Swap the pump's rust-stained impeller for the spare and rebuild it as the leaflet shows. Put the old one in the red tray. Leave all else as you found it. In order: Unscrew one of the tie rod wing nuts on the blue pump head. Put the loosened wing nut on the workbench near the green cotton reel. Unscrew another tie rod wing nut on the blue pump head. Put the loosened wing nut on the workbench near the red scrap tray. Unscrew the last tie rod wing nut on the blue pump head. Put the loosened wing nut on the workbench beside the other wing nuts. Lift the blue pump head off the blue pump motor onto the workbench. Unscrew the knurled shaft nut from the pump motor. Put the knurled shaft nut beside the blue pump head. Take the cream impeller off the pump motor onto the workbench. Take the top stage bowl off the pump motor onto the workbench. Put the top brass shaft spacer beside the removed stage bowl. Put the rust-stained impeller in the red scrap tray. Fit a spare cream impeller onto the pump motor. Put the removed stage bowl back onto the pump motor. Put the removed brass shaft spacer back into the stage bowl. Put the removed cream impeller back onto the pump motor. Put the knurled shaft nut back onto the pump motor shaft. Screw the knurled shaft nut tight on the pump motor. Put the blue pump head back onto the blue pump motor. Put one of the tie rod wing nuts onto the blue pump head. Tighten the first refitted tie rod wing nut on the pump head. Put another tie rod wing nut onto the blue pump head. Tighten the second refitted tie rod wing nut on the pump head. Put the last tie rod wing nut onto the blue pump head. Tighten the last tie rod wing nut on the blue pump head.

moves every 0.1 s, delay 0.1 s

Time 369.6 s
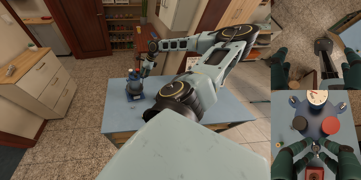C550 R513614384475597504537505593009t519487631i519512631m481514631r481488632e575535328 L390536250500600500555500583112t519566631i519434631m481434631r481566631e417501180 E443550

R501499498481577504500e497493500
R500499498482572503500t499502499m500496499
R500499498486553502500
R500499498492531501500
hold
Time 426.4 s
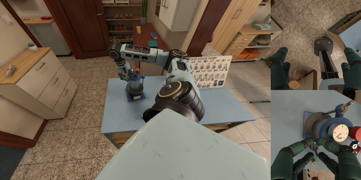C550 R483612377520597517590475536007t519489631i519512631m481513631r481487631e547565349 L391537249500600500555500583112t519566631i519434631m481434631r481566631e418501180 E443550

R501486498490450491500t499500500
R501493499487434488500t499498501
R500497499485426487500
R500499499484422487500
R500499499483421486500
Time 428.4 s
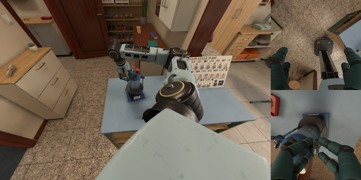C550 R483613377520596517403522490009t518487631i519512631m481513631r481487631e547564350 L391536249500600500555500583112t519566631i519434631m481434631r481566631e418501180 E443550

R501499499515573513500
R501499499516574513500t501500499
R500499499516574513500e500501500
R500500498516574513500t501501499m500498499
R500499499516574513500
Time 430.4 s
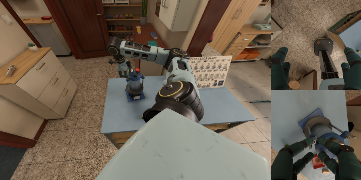C550 R483608377520597517518480596008t518488631i519512631m481513631r481487631e547564350 L391537249500600500555500583112t519566631i519434631m481434631r481566631e418501180 E443550

R501499499484421486500
R501499498483421486500
R501499498483421486500
R500499498483420486500
R500499499483420486500
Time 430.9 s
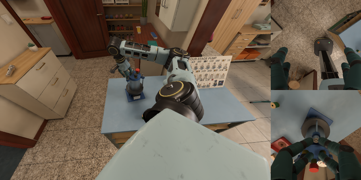C550 R484608377520597517416508553009t518487631i519512631m481513631r481487631e547564350 L391537249500600500555500583112t519566631i519434631m481434631r481566631e418501180 E443550

R500499499484420486500
R501500499484422487500
R501508498487435489500e501498500
R501517498491455492500e501499500
R500518498498491498500
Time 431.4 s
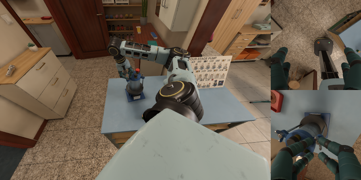C550 R484610377520597517412525461009t518487631i519512631m481513631r481487631e547563350 L391537249500600500555500583112t519566631i519434631m481434631r481566631e418501180 E443550

R500512499505527504500
R501506499511553509500
R501502499514567512500
R501500499515572513500m500499500
R501500499515574513500m500498500
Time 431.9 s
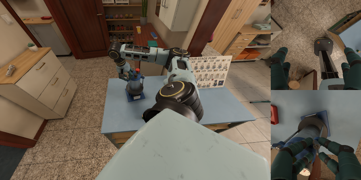C550 R484613377520597517403517519009t518487631i519512631m481514631r481487631e547563350 L391536249500600500555500583112t519566631i519434631m481434631r481566631e418501180 E443550

R501499499516574513500
R500499498516574513500t501502500
R500499498516574513500
R500500498516574513500m500497499
R500500499515574513500
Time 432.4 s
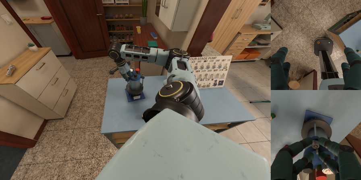C550 R484613377520597517455494589009t519487631i519512631m481513631r481487631e547564350 L391536249500600500555500583112t519566631i519434631m481434631r481566631e418501180 E443550

R500500499515574513500t500502500e500501500
R500500499515575513500
R500499499516575513500t500503500m500499500
R500499499516575513500
R501499499516573512500t499503499
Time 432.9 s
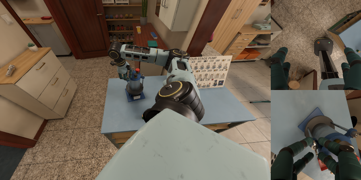C550 R483613377520597516552476582009t519487632i519512631m481512631r481487631e547565350 L391536250500600500555500583112t519566631i519434631m481434631r481566631e418501180 E443550

R501499499512556510500
R501499499507534506500
Rt500502498
R501499499501506501500t500502498
hold
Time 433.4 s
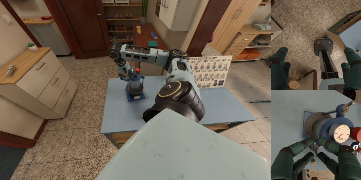C550 R484613377520597516590476535008t518488631i519512631m481512631r481487631e547565349 L391536249500600500555500583112t519566631i519434631m481434631r481566631e418501180 E443550

hold
Rm500500499
R501498499m500501500
R501490498500495499500t501502500
R501481498498489498500
R501480498494470495500
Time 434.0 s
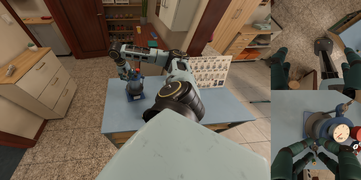C550 R484613377520597516590476535008t518488631i519512631m481512631r481487631e547565349 L391536249500600500555500583112t519566631i519434631m481434631r481566631e418501180 E443550

R501486498490450491500
R500493499487434488500t500499500
R500497499485426487500t499498500
R500499499484422487500
R501499499483421487500e499495501
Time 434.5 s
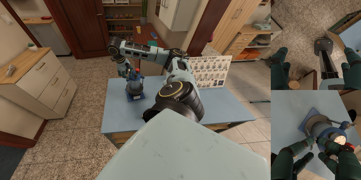C550 R484608377520596517539476589008t519488631i519512631m481513631r481487631e547564350 L391536249500600500555500583112t519566631i519434631m481434631r481566631e418501180 E443550

R501499499483421486500
R501499498484421486500
R500499498484421486500
R500499498483420486500
R500499499483420486500
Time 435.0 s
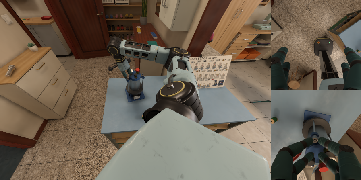C550 R484608377520597517446497584008t518487631i519512631m481513631r481487631e547563350 L391536249500600500555500583112t519566631i519434631m481434631r481566631e418501180 E443550

R500500499483420486500
R501500499483421487500
R501500498484422487500
R501507498487435489500
R500516498491455492500
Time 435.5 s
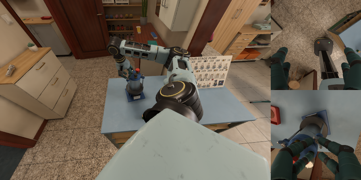C550 R484608377520597516403521491008t518487631i519512631m481513631r481487631e547563350 L391536249500600500555500583112t519566631i519434631m481434631r481566631e418501180 E443550

R500518499498491498500
R500513499506526504500
R500506499511553509500
R501501498514567512500
R501500498515572513500m500499500e500499500
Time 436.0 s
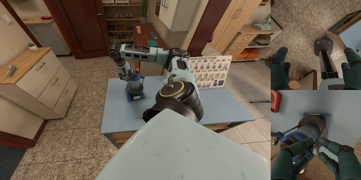C550 R483613377520596517405523480009t518487631i519512631m481513631r481487631e547564350 L391536249500600500555500583112t519566631i519434631m481434631r481566631e418501180 E443550

R501499498516574513500
R501499499516574513500t501501500
R500499499516574513500
R500500499515574513500m500497499
R500500499515574513500t500502500
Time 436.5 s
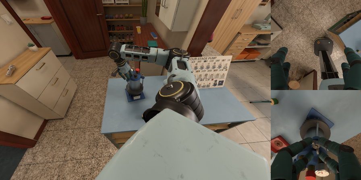C550 R484613377520597517430502572010t519486631i519512631m481514632r481487631e547564350 L391537249500600500555500583112t519566631i519434631m481434631r481566631e418501180 E443550

R500500499515574513500
R500499499516574513500t500503500m500498499
R501499499516575513500m500498499
R501499499516575513500
R501500499516575513500t500503499e500501500
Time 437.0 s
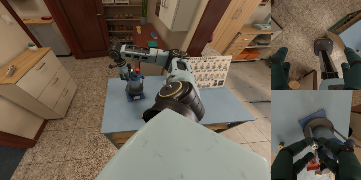C550 R484613377520597517533477592009t519486632i519512631m481512631r481487631e547565349 L391537250500600500555500583112t519566631i519434631m481434631r481566631e418501180 E443550

R501499499515573512500
R500491499511552509500
R501481499505523504500
R501480498497486498500t500503498m500500501
R501486498491456492500
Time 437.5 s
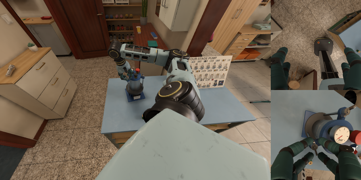C550 R484610377520597517587475543008t519488631i519512631m481511630r481487631e547564349 L391536249500600500555500583112t519566631i519434631m481434631r481566631e418501180 E443550

R501493499487436489500t500499500m500501500
R500498499485426487500m500501500
R500499499484422486500t500498501
R500499499484421486500
R501499498484420486500
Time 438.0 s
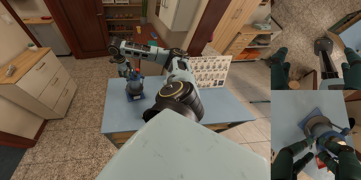C550 R484608377520597517518480596008t519488631i519512631m481512631r481487631e547564350 L391536249500600500555500583112t519566631i519434631m481434631r481566631e418501180 E443550

R501499498483420487500
R501499498483421486500
R500499499483421486500e499496501
R500499499484421486500
R500499499484420486500
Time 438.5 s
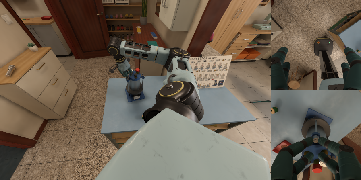C550 R484608377520597517422506562008t519488631i519512631m481512631r481487631e547563350 L391536249500600500555500583112t519566631i519434631m481434631r481566631e418501180 E443550

R500499498483420487500
R501500498483422487500
R501507499486436489500
R501517499491455492500
R501518499499491498500
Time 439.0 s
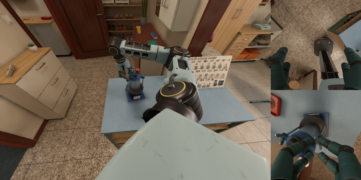C550 R484609376520597516407524472008t519488631i519512631m481512631r481487631e547562350 L391536249500600500555500583112t519566631i519434631m481434631r481566631e418501180 E443550

R500513499506526504500
R501506498511553509500
R501502498514567512500
R501500499515572513500
R501500499515574513500m500498500
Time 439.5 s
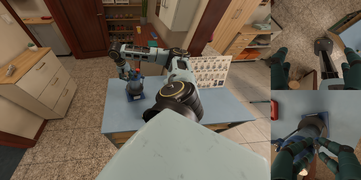C550 R484613377520597517402519509009t519487631i519512631m481514631r481487631e547564350 L391536249500600500555500583112t519566631i519434631m481434631r481566631e418501180 E443550

R500499499515574513500
R500499498516574513500m500497499
R500499498516574512500
R500500499516574513500e500500500
R500500499515574513500t499502499
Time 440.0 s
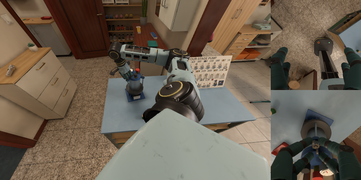C550 R484613377520597517446497584010t519486631i519512631m481513631r481487631e547565350 L391536249500600500555500583112t519566631i519434631m481434631r481566631e418501180 E443550

R500500499516575513500m500498499
R501499499516575513500
R501499499516575513500t500503499
R501499499516574513500
R501499499515573513500t501503499
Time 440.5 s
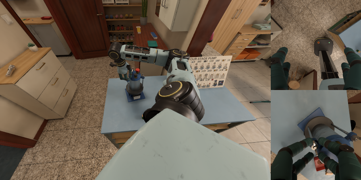C550 R484614377520597517552475582010t518486631i519512631m481512631r481487631e547565349 L391537250500600500555500583112t519566631i519434631m481434631r481566631e418501180 E443550

R501499499512556510500t501503499
R501499499507535506500t501503499
Rm500499500
Rm500501500
hold
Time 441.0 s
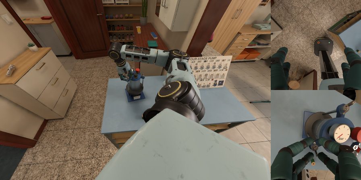C550 R484614377520597516590475536009t519487631i519512631m481512631r481487631e547566349 L391537249500600500555500583112t519566631i519434631m481434631r481566631e418501180 E443550

hold
R501489498499494499500t500503500
R501481498497485497500
R501480498493466494500
R500487499489447491500
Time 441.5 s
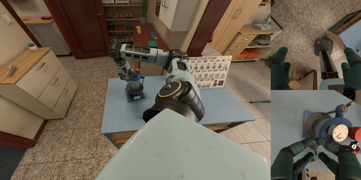C550 R484610376520597516587475542007t519489631i519512631m481513631r481487631e547565349 L391537249500600500555500583112t519566631i519434631m481434631r481566631e418501180 E443550

R500494499486432488500t500498500
R500498499485424487500
R500499499484422487500
R501499499484421487500
R501499498483421486500e500495501
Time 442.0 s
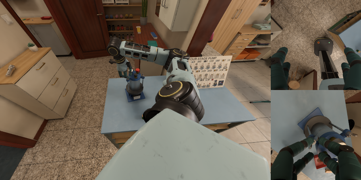C550 R484608376520597517514480597008t519488631i519512631m481513631r481487631e547564350 L391537249500600500555500583112t519566631i519434631m481434631r481566631e418501180 E443550

R501499498484420486500
R500499498483420486500
R500499499483420486500
R500499499483421486500
R500500499484421487500
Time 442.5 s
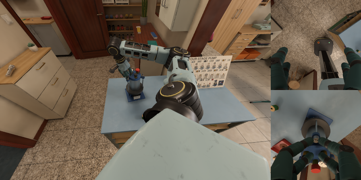C550 R484608376520597517419507559008t519488631i519512631m481513631r481487631e547563350 L391536249500600500555500583112t519566631i519434631m481434631r481566631e418501180 E443550

R500499498484421487500
R501501498484424487500
R501509499487439489500
R501518499492461493500
R500517499500498500500
